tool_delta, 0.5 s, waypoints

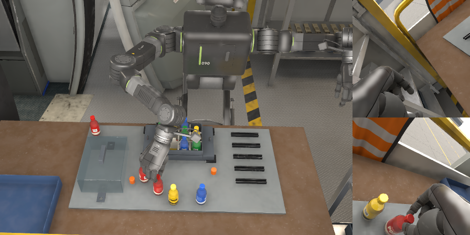R -62 981 653, -3 100 -5, -53 -6 -85, 3, tips 15 33 124, 16 58 125, 7 44 73, -10 40 64, -21 39 58. L 593 876 916, -1 100 -6, 4 6 100, 20, tips 15 -22 124, 15 -72 126, 7 -43 74, -10 -40 66, -21 -39 59. Base. Camera 1087, 0 73 69, 100 0 0

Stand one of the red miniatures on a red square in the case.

R498475436500501478497t501513496i502488496m500500495r500500495l501500496 L500500500500500502499t500500500i501500499m500500500r500500499l499500500 B500500500
